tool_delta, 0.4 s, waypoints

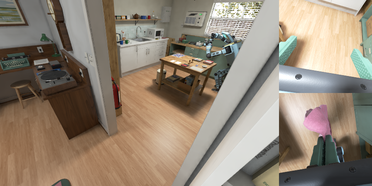R 1743 574 3024, 4 99 12, 78 -11 62, 3. L 1492 617 2940, -57 56 60, 72 0 69, 108. Base. Camera 1604, 2 57 82, 100 -3 0

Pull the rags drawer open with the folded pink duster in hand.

R498500498500500500497 L500500497500501500500 B517499506
